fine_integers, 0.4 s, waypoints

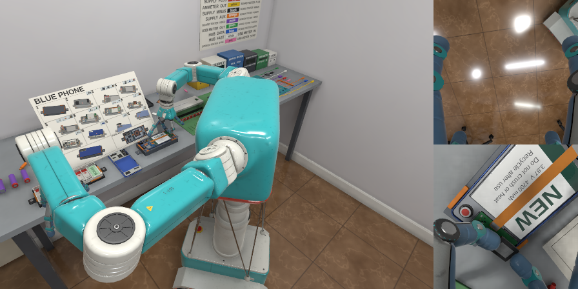R 363 -156 38, 5 6 -100, 80 -61 0, 18, tips 0 -16 111, 91 0 113, 0 15 111, -92 0 113. L 422 412 156, 0 0 -100, 0 -100 0, 126, tips 0 73 123, 73 0 123, 0 -73 123, -73 0 123. Base. Camera -12 762 729, 11 -78 -62, -98 -19 6
36348,-15592,3838,-27848,-13807,-1062,1811,0,-1617,11102,9091,0,11281,0,1534,11106,-9161,0,11262,42233,41204,15565,31415,-4,-21,12610,0,7271,12312,7278,0,12309,0,-7278,12309,-7278,0,12309,0,0,0

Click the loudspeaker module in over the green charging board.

36399,-15588,3445,-27838,-13809,-1084,1574,0,-1510,10980,9083,0,11282,0,1417,11016,-9341,0,11157,42237,41212,15550,31413,-4,-10,12610,0,7273,12312,7281,0,12308,0,-7278,12309,-7279,0,12308,3,-1,2
